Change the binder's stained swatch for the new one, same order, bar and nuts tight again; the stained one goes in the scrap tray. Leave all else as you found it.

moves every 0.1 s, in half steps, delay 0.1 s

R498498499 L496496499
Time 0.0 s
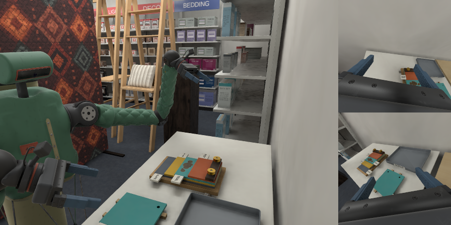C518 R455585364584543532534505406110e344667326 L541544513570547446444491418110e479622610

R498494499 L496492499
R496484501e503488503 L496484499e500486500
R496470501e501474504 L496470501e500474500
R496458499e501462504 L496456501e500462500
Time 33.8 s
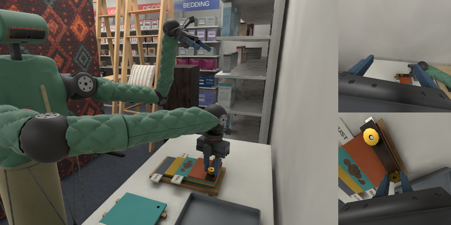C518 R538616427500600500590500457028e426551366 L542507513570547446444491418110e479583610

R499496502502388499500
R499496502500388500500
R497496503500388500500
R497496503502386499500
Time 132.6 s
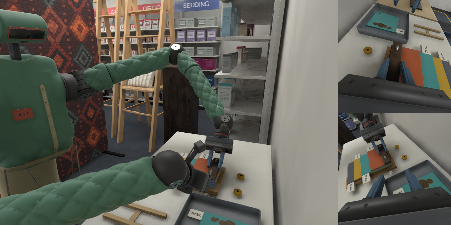C518 R525603395550559564579500438057e379576317 L542619438469560426408500539031e505513569

L499498504
L498498507
L495498506
L492498502
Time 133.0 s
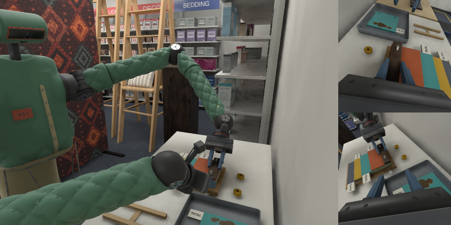C518 R526603395550559564579500438057e379576317 L543619438469560426408500539031e505513569

L494498500
L498496499
hold
hold
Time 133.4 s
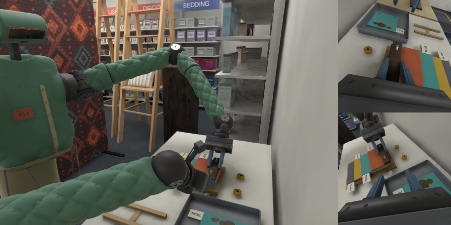C518 R526603395550559564579500438057e379576317 L542619438469560426408500539031e505513569

hold
L496496501500502500520
hold
L498496499
hold
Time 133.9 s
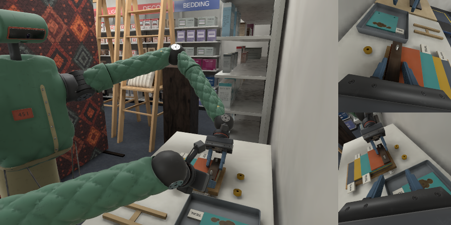C518 R526603395550559564579500438057e379576317 L542619438468560427408500540051e505513569

L499490502
L500478506
L501462510502496501505
L507444515508492506500
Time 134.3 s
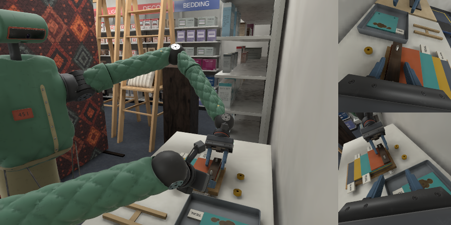C518 R526603395550559564579500438057e379576317 L543616439468560427408499539056e504511570

L515442514522480516500
L523460508538462530500e496402411
L530476502547450538500e497390373
L531488499549442539500e496398355
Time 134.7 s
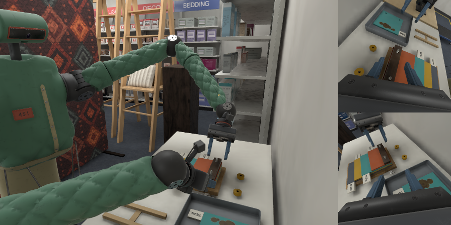C518 R525603395550559564579500438057e378576317 L547607441472569433404479518056e500491558

L531496499551438537500e497428371
L532498501550436533500e500460396
L528498504546434528497e503478411
L528496504545432524500e503482411
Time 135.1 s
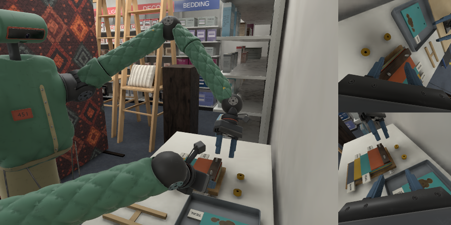C518 R526603395550559564579501438057e379576317 L554607441479584450417457463056e497477539

L530496502542430521500e505488411
L527498498540430515500e506496415
L527500498539428513500e510508428
L525504501536430508500e519524451
